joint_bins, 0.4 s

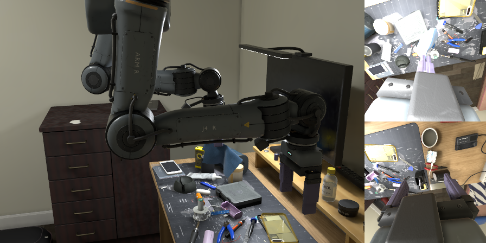R joints -15 -3 4 114 -10 -99 5, 344 -250 148, 0 0 -100, 0 -100 0, 94. L joints -26 10 -22 123 10 -87 -9, 282 149 144, 13 -6 -99, -39 -92 0, 2. Torso joints 668. Base. Camera -54 -927 550, 19 94 -28, 98 -20 -2

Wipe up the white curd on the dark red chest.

128 128 127 128 128 128 129 255 128 128 129 128 128 128 127 0 128 125 140 131
